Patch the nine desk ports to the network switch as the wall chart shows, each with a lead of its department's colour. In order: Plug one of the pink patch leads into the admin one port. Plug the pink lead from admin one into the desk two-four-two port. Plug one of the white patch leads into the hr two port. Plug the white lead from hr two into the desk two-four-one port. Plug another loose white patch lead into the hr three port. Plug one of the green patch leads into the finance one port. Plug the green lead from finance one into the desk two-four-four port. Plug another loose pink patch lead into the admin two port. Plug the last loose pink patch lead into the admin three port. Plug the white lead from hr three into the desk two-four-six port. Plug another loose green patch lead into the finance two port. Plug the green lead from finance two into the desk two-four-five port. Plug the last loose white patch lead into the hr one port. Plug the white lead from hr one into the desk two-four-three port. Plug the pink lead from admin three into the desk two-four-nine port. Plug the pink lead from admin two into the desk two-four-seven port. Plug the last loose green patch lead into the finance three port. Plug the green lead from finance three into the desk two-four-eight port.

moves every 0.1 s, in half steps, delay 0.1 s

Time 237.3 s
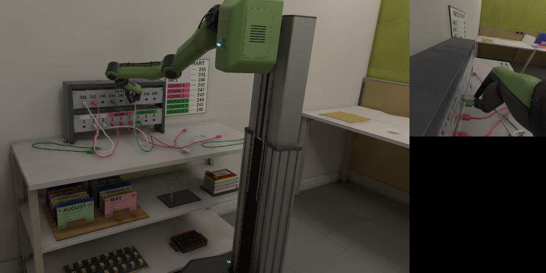C517 R418597699485590542592497539000t510539623i516555626m507544567r490541558e471545651

hold
Rm500501497r500501498
hold
hold
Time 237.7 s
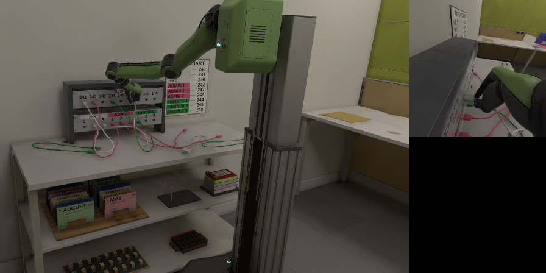C517 R418597700485590542592497539000t510539623i516555626m507544564r490542557e471545651

R492500509
hold
R493500508r500501500
R500502500503500500500t506510497i503485494m500500502r500500502
R507502492504502499500t505503499i501494497m500498504r500499505
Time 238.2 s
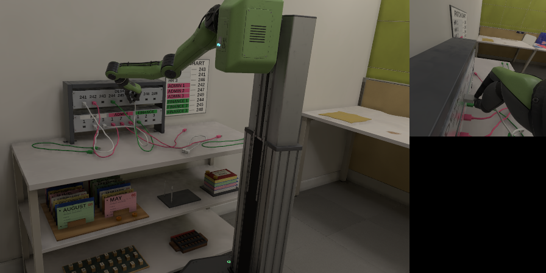C517 R418597700485590542592497539000t510539623i516555626m507545563r490543556e471545651

R507502492t504490501i499510499m500499509r500496507
Rt503489501i498512500m500499505r500498507
Rt502489501i498513500m500500503r500499505
Rt501495500i500506500m500500502
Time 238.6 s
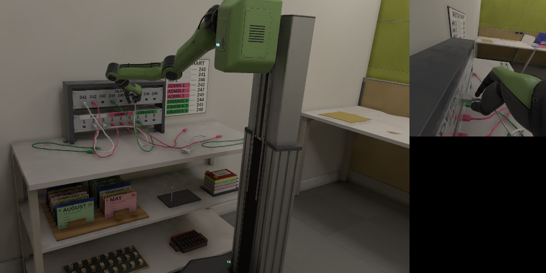C517 R419598699486589544592496538009t515529624i515564625m507543571r490540564e472546652

Rt500499500i500501500
R500500500t500498500i500502500m500500502
R503490495503498500500m499500502
R508480488510494503500
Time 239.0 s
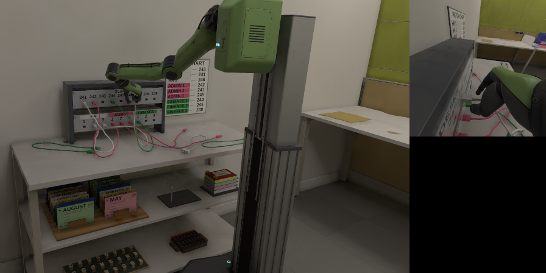C517 R419597699486589544592496538015t515526624i515568625m507543573r490540566e472546652

R512474483516488508500
R516474482520480512500
R520472477522474515500
R524470469523468520500
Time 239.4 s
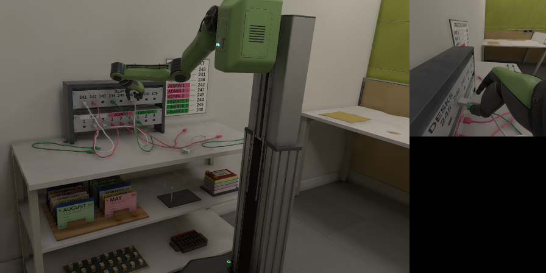C517 R421591695472580553587497550017t515525624i515569625m506543574r490540566e485549658

R532474454518462519500
R543480438513458513500
R550490432504460505500
R552498433500464500500
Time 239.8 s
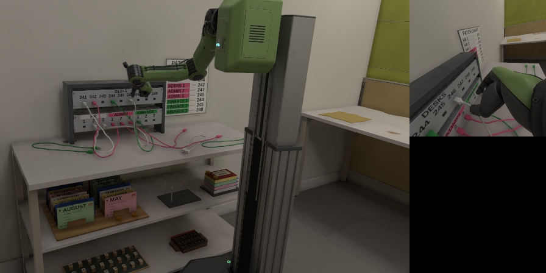C517 R428586685451571551571499570017t515525624i515569625m506543574r490540566e498548666

R545502444498472497500
R535502457496480495500
R519500475498490497500
R505500491
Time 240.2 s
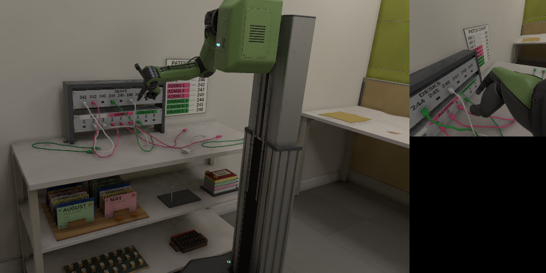C517 R437586673444573540557499582017t515525624i515569625m506543574r490540566e509544672

hold
hold
hold
hold
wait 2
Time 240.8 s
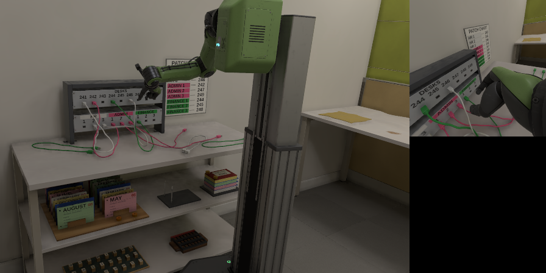C517 R437587673444573539557499582017t515525624i515569625m506543574r490540566e509544672

hold
B502500501
B507500502
R497500500 B515500505
B525500508
B534500511
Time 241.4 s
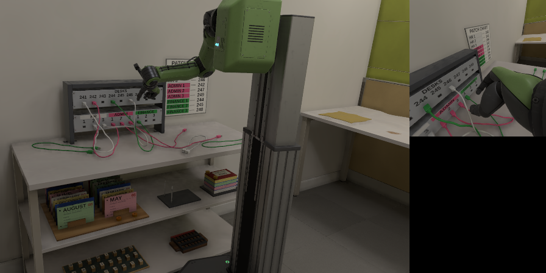C517 R434586672444573539557499582017t515525624i515569625m506543574r490540566e505544671

B542501514
B548501517
B555501517
B560501517
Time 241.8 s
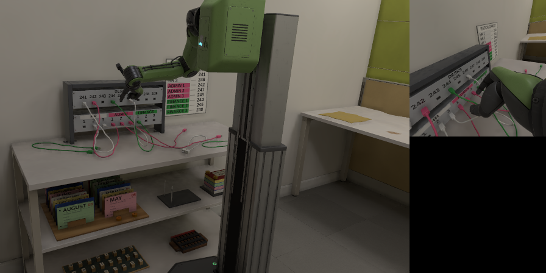C517 R413587662443573537553499585017t515525624i515569625m506543574r490540566e485544663

R499500498 B565501520
B568501522
B571502523
R498500497500498500500 B572502524
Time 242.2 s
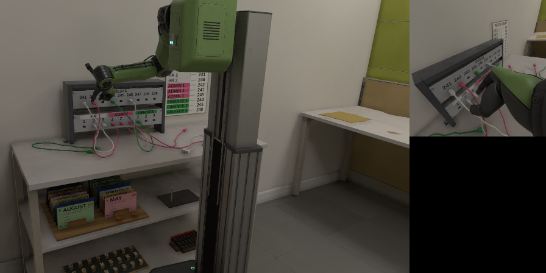C517 R379587642440573533548499588017t515525624i515569625m506543574r490540566e446544646

B573502522
B572501521
B569501521
B566501521
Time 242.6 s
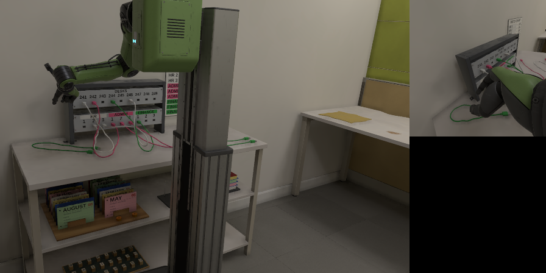C517 R349587622438573529541499591017t515525624i515569625m506543574r490540566e421544633

B562501520
B557501518
R503498501 B551501516
B544501514
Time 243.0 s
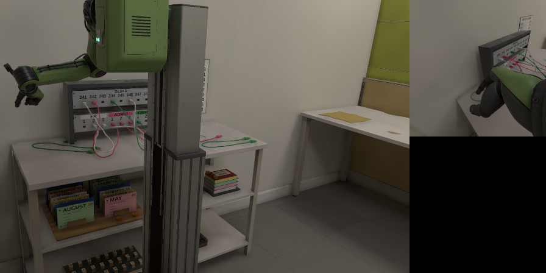C517 R321587601437573525536499593017t515525624i515569625m506543574r490540566e393544616

B536501511
B528501508
B519500505
B510500502
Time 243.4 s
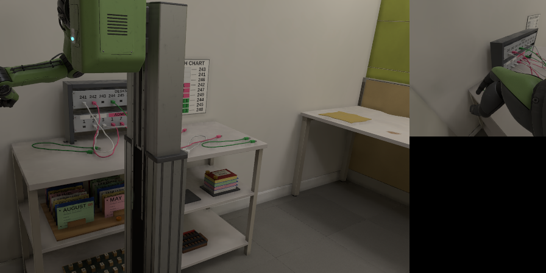C517 R305587587436573523533499595017t515525624i515569625m506543574r490540566e376544605

B503500497
B500500485
B499500467
R503500501500502500500 B500500450
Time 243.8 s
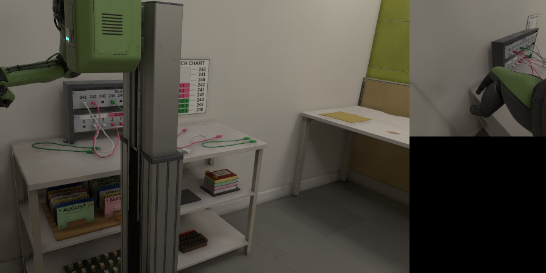C517 R304586588436573524534499594017t515525624i515569625m506543574r490540566e375544605

R502502504 B500500438
B500500432
B500500431
B500500436
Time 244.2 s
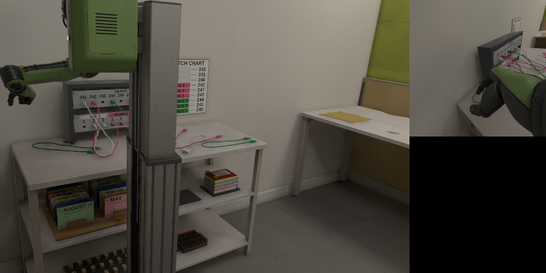C517 R319587610441573535550499587017t515525624i515569625m506543574r490540566e391544615

B500500446
B500500460
B500500477
R497498497
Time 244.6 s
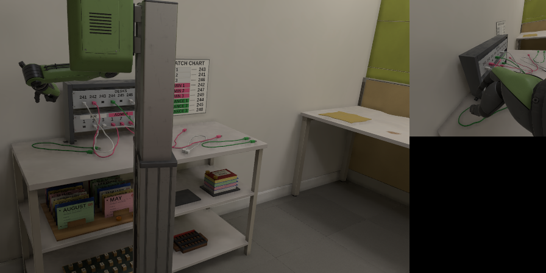C517 R336587629448573544563499577017t515525624i515569625m506543574r490540566e408544621

hold
hold
hold
hold
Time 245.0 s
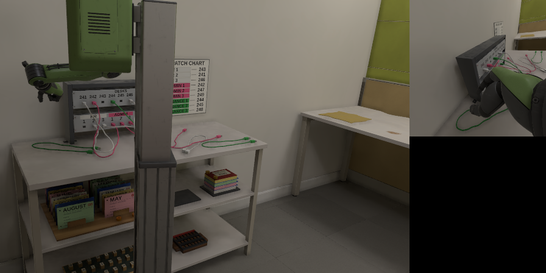C517 R337587630448573544564499576017t515525624i515569625m506543574r490540566e409544622

hold
R500502500
R500510500e500512500
R500520500e500520500
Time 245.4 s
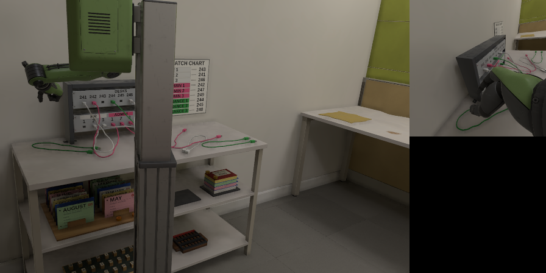C517 R337587630448573544564499576017t515525624i515569625m506543574r490540566e409544622

R500518500e500520500
hold
hold
hold
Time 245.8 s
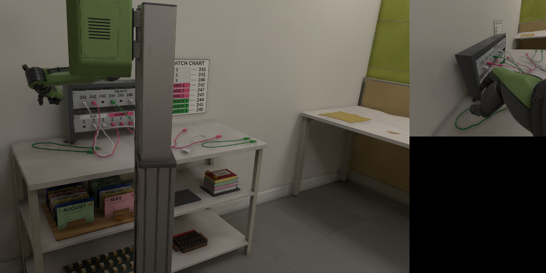C517 R337590630448573545564499576017t515525624i515569625m506543574r490540566e409547622

hold
hold
R504510499499496490500
R508520500499490479500
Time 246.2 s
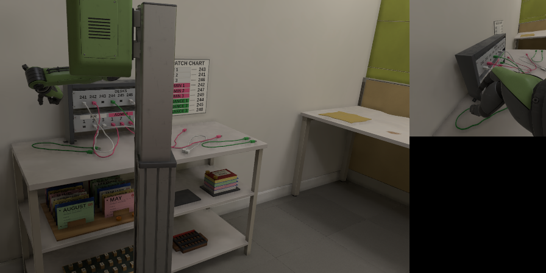C517 R338591630450575544564498577017t515525624i515569625m506543574r490540566e409548621

R511530500498486469500
R514536500497482462500
R516542502495480455500
R517544503495478452500
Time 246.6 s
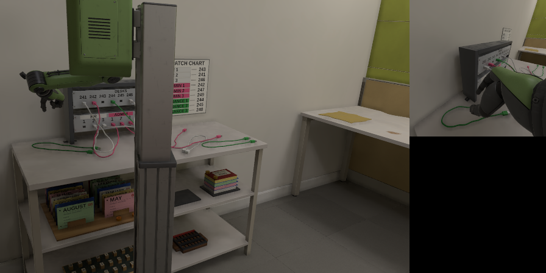C517 R341597630464585538553486583017t515525624i515569625m506543574r490540566e410550620

R517546503493478449500
R517548503490480449500
R514550503488482450500
R511550503485482450500
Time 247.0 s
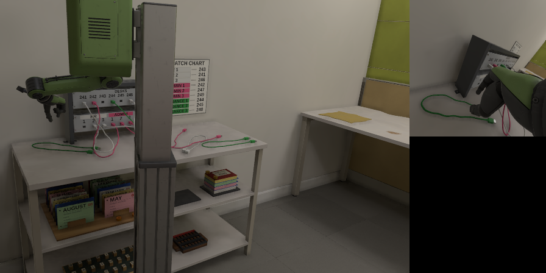C517 R345608630492595529533475591017t515525624i515569625m506543574r490540566e410554616

R510552504484486449500
R508554509481490449500
R510556510478496449500
R513554510477500450500
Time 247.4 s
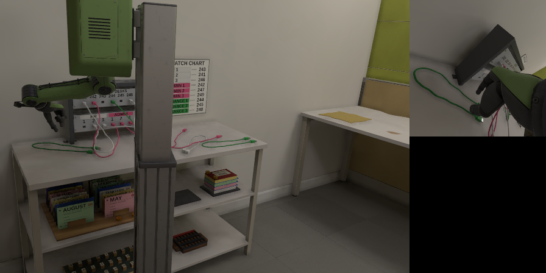C517 R349619631526595517515479597017t515525624i515569625m506543574r490540566e405560610

R521552508476506451500
R531548506474508453500
R541546505473506454500
R548544507475502460500
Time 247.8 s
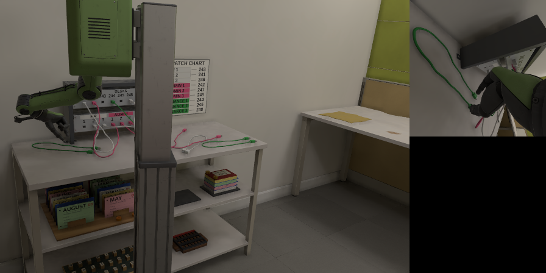C517 R355629632558581498514492599017t515525624i515569625m506543574r490540566e394564602

R553542515482500473500
R555536525490500481500
R546528525
R532518522502498496500
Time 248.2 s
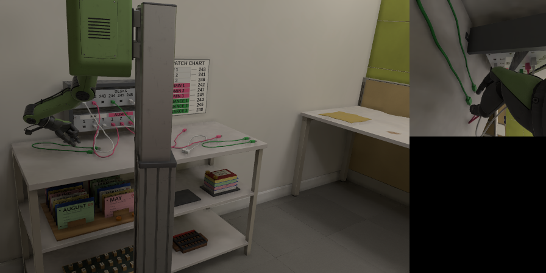C517 R366637636573567489514501599017t515525624i515569625m506543574r490540566e389565598

R517510512
hold
R500500500
hold
hold
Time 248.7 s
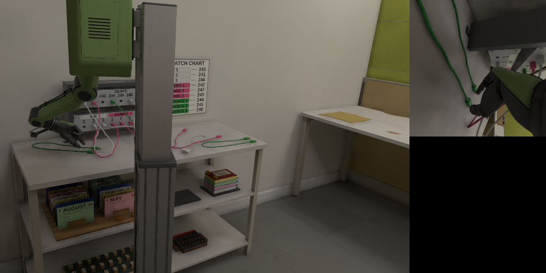C517 R370639638574567490513500599017t515525624i515569625m506543574r490540566e390565599

hold
hold
R500500500500500500500
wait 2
R508510500
R520518500i500499500
R528524501500500497500
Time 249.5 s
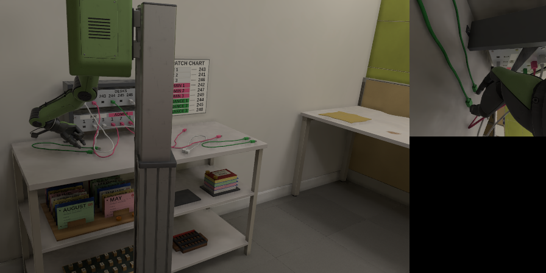C517 R371641638574567490513500599017t515525624i515569625m506543574r490540566e391566598

R530524502t500501500
R527522502501502499500t500506499i500496499m500500499
R523516503t500501500i499500500m500501500
R518512502t500505499i500495499
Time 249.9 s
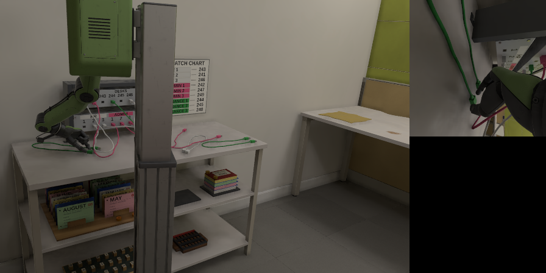C517 R377645638574566489514500599013t515527624i515567625m506543573r490540566e392566598

R513510499t500499500i500501500m500500501
R507506499
Ri500502501
hold
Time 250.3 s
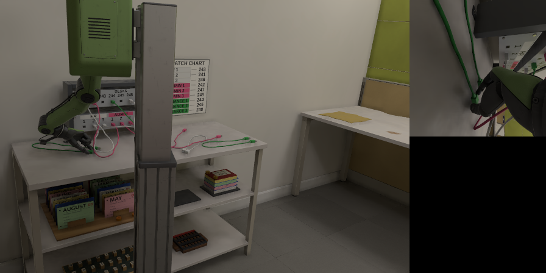C517 R379647639574566489514500599014t515527624i515568626m506543574r490540566e393567597

hold
Rt500503501i500496500
Rt500504501i500494500
Rt500505500i500494500
Rt500506500i500494500
Rt500506500i501494500
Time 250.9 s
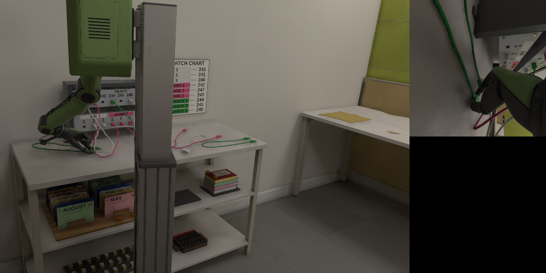C517 R379647639574566489514500599007t515531625i516562626m506543574r490540566e393567597

Rt500503500
R500500500t501513495i502486495m500500499r500501499
Rt503526489i505474488m500500497r500500497
Rt505535482i507465480
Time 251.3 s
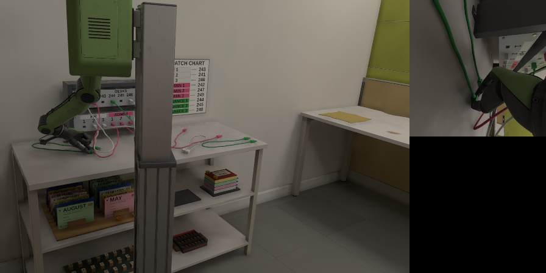C517 R379647639574566489514500599003t515533625i516559626m506543574r490540565e393567597

Ri507467481m500500497r500500497
R499498499t504536482i507466481m500500497r500500497
R486494491m500500497
R472490482499502501500t504535483m500500497r500500497
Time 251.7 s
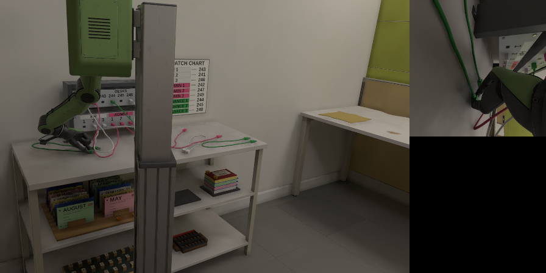C517 R378646638574566489514500599002t515534624i516558625m506544569r490540561e393567597

R461486471497504503500
R457484461497506503500m500500497r500501497
R460486444499510501500
R469490430500514500500t506535482m500500497
